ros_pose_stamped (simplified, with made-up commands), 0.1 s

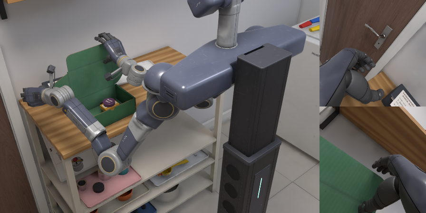R 632 118 275, 93 1 -38, 38 0 93, 90, tips 15 -6 125, 22 100 125, 4 99 125, -12 100 121, -28 99 105. L 659 416 182, 81 -41 -42, -45 -90 0, 55, tips 15 -12 124, 21 -81 125, 4 -81 125, -12 -83 122, -27 -84 109. Base. Camera -669 792 994, 65 -49 -58, -61 -79 -2
right_pose: {position: {x: 0.6320, y: 0.1181, z: 0.2752}, orientation: {x: 0.583, y: 0.590, z: 0.397, w: 0.392}}
right_gripper: {position: 0.0901}
right_thumb: {thumb_x: 0.0150, thumb_y: -0.0057, thumb_z: 0.1245}
right_index: {index_x: 0.0215, index_y: 0.0998, index_z: 0.1254}
right_middle: {middle_x: 0.0036, middle_y: 0.0990, middle_z: 0.1252}
right_ring: {ring_x: -0.0121, ring_y: 0.0998, ring_z: 0.1215}
right_little: {little_x: -0.0277, little_y: 0.0994, little_z: 0.1050}
left_pose: {position: {x: 0.6589, y: 0.4161, z: 0.1818}, orientation: {x: 0.821, y: -0.192, z: 0.524, w: 0.125}}
left_gripper: {position: 0.0546}
left_thumb: {thumb_x: 0.0153, thumb_y: -0.0119, thumb_z: 0.1243}
left_index: {index_x: 0.0210, index_y: -0.0815, index_z: 0.1255}
left_middle: {middle_x: 0.0041, middle_y: -0.0815, middle_z: 0.1249}
left_ring: {ring_x: -0.0124, ring_y: -0.0828, ring_z: 0.1216}
left_little: {little_x: -0.0275, little_y: -0.0843, little_z: 0.1093}
base: {forward: 0.0000, left: 0.0000, turn_left: 0.000}

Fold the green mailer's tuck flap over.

right_pose: {position: {x: 0.6325, y: 0.1179, z: 0.2737}, orientation: {x: 0.584, y: 0.590, z: 0.397, w: 0.392}}
right_gripper: {position: 0.0896}
right_thumb: {thumb_x: 0.0150, thumb_y: -0.0048, thumb_z: 0.1244}
right_index: {index_x: 0.0215, index_y: 0.0997, index_z: 0.1254}
right_middle: {middle_x: 0.0037, middle_y: 0.0984, middle_z: 0.1252}
right_ring: {ring_x: -0.0121, ring_y: 0.1000, ring_z: 0.1214}
right_little: {little_x: -0.0277, little_y: 0.0995, little_z: 0.1050}
left_pose: {position: {x: 0.6588, y: 0.4163, z: 0.1817}, orientation: {x: 0.821, y: -0.192, z: 0.523, w: 0.125}}
left_gripper: {position: 0.0549}
left_thumb: {thumb_x: 0.0153, thumb_y: -0.0124, thumb_z: 0.1244}
left_index: {index_x: 0.0210, index_y: -0.0822, index_z: 0.1255}
left_ring: {ring_x: -0.0125, ring_y: -0.0833, ring_z: 0.1216}
base: {forward: 0.0000, left: -0.0002, turn_left: 0.000}
